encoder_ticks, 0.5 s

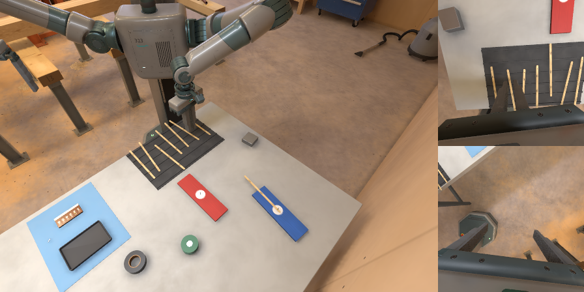R joints -4 119 22 113 -56 93 -149, 420 -459 1087, 0 0 -100, 0 -100 0, 128. L joints 127 31 -124 123 -69 64 123, 487 147 912, 1 1 -100, 71 -71 0, 15. Torso joints 579. Base. Camera 1165 210 1608, -63 5 -77, 8 100 0
2005,3407,2299,3336,1409,3104,351,128,3493,2405,637,3447,1260,2781,3443,15,579,0,0,2048

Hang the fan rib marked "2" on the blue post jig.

2005,3407,2299,3336,1409,3104,351,128,3480,2367,641,3498,1236,2739,3542,15,579,0,0,2048
